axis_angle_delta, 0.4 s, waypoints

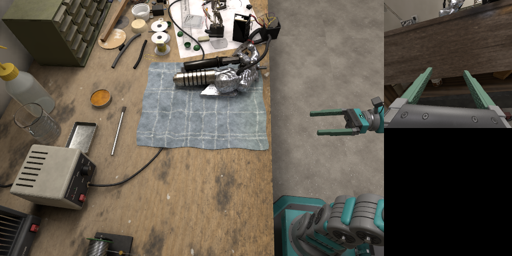R 117 -302 736, 99 9 -7, 7 -96 -29, 80. Camera 414 177 1504, 13 -48 -87, -99 -12 -8

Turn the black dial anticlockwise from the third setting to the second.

position: 0.0 0.0 0.8
